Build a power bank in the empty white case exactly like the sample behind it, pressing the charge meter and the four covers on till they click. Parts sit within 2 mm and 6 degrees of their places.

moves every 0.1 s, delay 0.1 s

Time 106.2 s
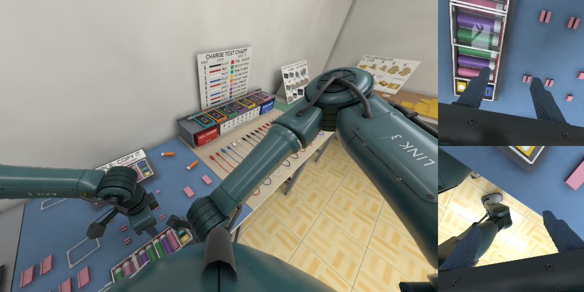C541 R494622276500600500504500600087e550527310 L446622293500600500438500579057e377543275 E500541

R542500503500508500500 L459491510
R545500503500509500500 L449491513
R542501503500508500500 L442492515
R531501503500505500500 L440492516
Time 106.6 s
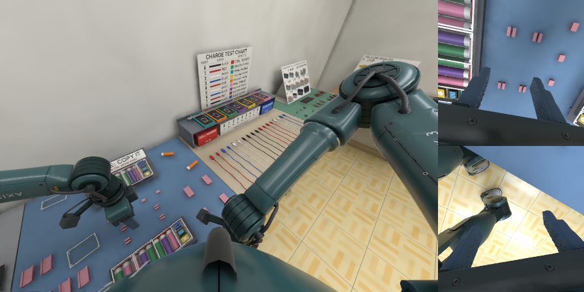C541 R512622278499600500516500599087e566525309 L429619298501600500438500578057e368541258 E500541

R519500502 L440493516
R509500501500501499500 L439495516
L440496515
L444498514
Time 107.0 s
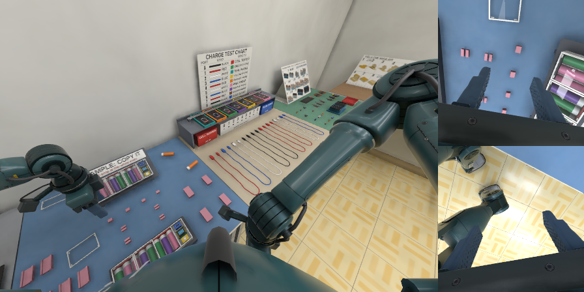C541 R521623279499600500521500598087e577524307 L402616305501600500438501578057e365542242 E500541

L449499513
L457500512
L463501510
L462501510
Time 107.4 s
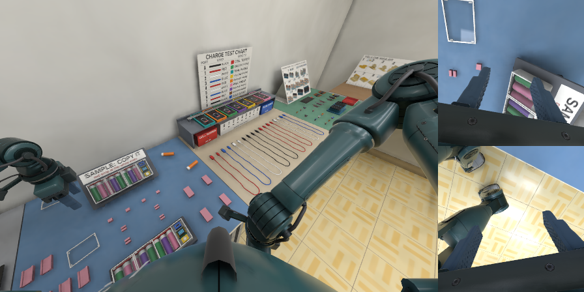C541 R522623279500600500521500598087e577524307 L380615310501600500438501578057e365542239 E500541

L457502512
L451506514
Re500499500 L446510514e503497522
L443514515
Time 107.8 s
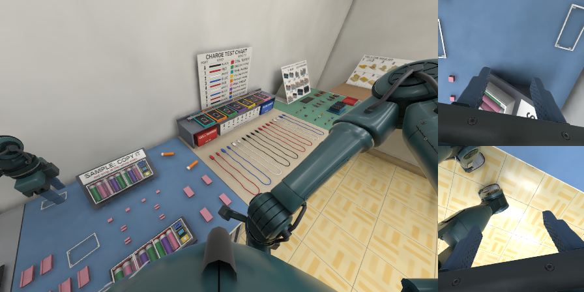C541 R521623279500600500521500598087e576524307 L361617315501600500438501578057e365542244 E500541

L445518515
L454529512
L466535510
L481531506
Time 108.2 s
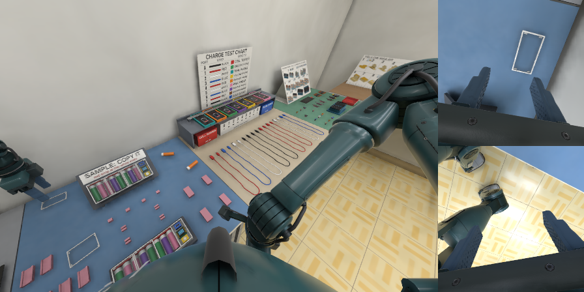C541 R521623279500600500521500598087e576524307 L338625321501600499438501578057e369544259 E500541

L493522502501500501500
L499511500
hold
hold
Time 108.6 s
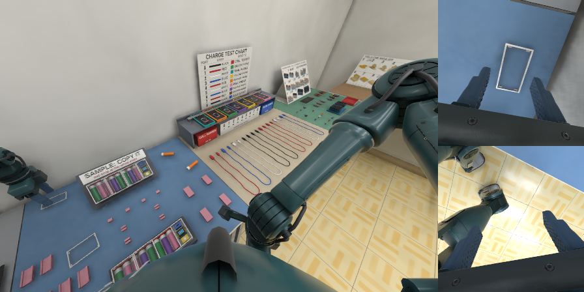C541 R521623279500600500521500598087e576524307 L332635322500600500438500578057e373550267 E500541

hold
hold
L498506501
L497512501500501501500
